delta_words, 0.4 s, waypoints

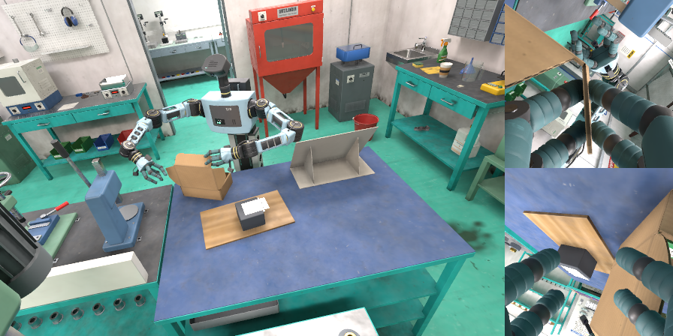R -575 761 1050, 67 63 -38, 15 39 91, 40, tips 18 -28 131, 19 27 131, -19 28 131, -19 -28 131. L -310 691 1059, -98 19 5, -18 -80 -57, 0, tips 18 5 131, 19 -8 131, -19 -6 131, -19 7 130. Base. Camera 936, -8 58 81, 99 13 0

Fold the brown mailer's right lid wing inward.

R right 21 down 4 away 23 tipaway 1 ccw 9 tipleft 3 close 1t500499500i500500500m500500500r500499500 L right 1 down 1 tipaway 0t500479488i500529481m500530480r500472481 B500500500
